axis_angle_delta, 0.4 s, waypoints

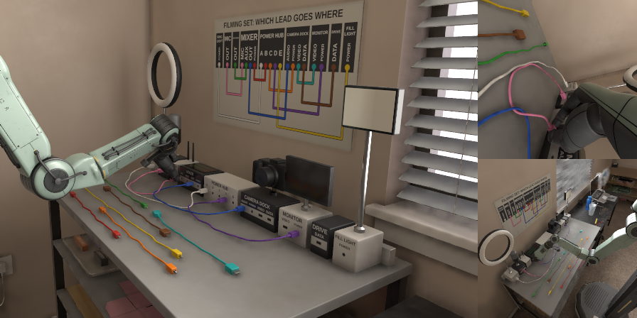R 639 323 846, 53 19 -83, -18 98 11, 0, tips 20 43 149, 22 69 151, 8 54 76, -14 52 68. Base. Camera 209 -1006 1217, 44 87 -22, 89 -45 3

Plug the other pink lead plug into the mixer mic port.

position: 0.2 0.0 0.0; rotation: -0.10 -0.73 -0.68 0.1; thumb: 0.1 1.9 -0.6; index: 0.3 -1.9 -0.7; middle: 0.0 0.0 0.0; ring: 0.0 0.0 0.0
base: 0.0 0.0 0.0
